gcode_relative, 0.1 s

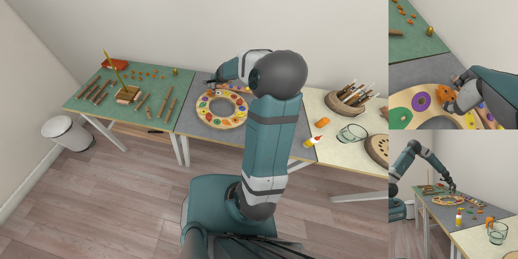R 658 116 53, 0 4 -100, 99 11 1, 20, tips 15 23 124, 15 71 125, 6 44 63. Base. Camera 9 178 628, 53 4 -85, 7 -100 0

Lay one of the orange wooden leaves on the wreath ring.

G91 G1 X-0.5 Y0.6 Z-3.1 A0.3 B-0.2 C-0.2 S4.9
